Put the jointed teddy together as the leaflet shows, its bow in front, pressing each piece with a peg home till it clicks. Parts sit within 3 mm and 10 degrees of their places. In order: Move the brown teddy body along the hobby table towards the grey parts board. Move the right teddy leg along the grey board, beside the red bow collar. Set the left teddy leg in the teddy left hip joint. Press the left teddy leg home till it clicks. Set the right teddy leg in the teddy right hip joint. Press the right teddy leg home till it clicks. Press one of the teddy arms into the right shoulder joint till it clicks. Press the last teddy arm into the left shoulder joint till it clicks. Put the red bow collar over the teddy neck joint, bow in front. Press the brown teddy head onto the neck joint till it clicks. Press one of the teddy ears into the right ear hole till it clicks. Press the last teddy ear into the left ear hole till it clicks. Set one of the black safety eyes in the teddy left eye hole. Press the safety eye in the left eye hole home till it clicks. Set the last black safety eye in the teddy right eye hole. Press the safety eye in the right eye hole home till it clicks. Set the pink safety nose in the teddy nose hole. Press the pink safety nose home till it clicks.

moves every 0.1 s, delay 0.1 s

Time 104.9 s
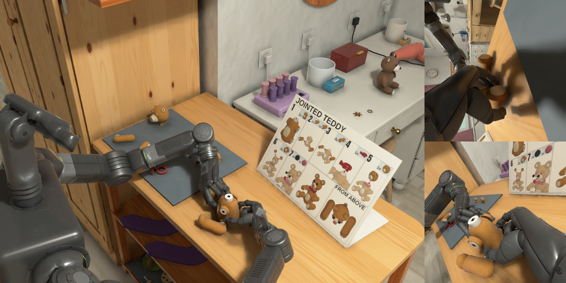C537 R513745483421541544547497588028t517519624i515578626m506545562r490543556l478542551e505726372 L507751502562571467547500589048t514485624i524423625m506422626r490460563l479460557e423729517

L494492505m501500500r500500502l500500502
L487484509499499501500
L485481510498496504500
L488484507497494507500
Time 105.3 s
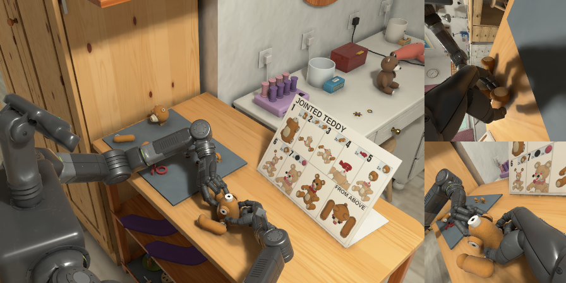C537 R513745483421541544547497588028t517519624i515578626m506545562r490543556l478542551e505726372 L503746505562571468545501589047t515484624i524423625m507422626r490459565l478461560e420729519

L495487505496490511500
L500490504495488513500
L504492503494487514500
L506493504494486514500
